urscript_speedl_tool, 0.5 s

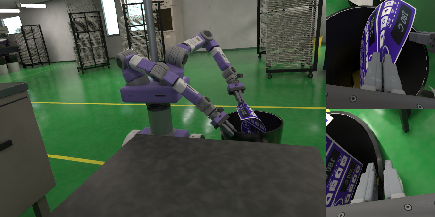R 312 592 1190, 61 67 -43, -72 24 -65, 16. L 411 481 1361, 10 64 -76, -99 0 -13, 7. Camera 1080, -4 33 94, 99 11 0

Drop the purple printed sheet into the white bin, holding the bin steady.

speedl(in_tool([0.000, 0.000, 0.000, 0.00, 0.00, 0.00]), a=5) # right
rq_move(215) # right
speedl(in_tool([-0.103, -0.015, 0.072, 0.00, 0.00, 0.00]), a=5) # left
rq_move(238) # left
